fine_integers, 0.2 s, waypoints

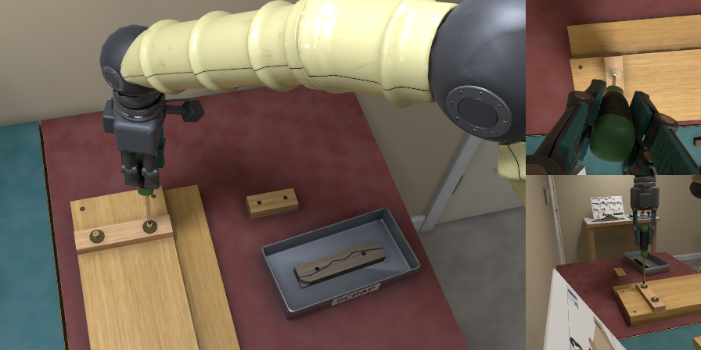R 809 12 229, 1 0 -100, -70 71 -1, 27. Base. Camera 274 316 1099, 39 -41 -82, -64 -77 8
80883,1231,22889,-11805,28948,-16,2743,0,0,0

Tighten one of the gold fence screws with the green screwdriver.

80908,1224,24563,-14822,27659,-51,1794,0,0,-4
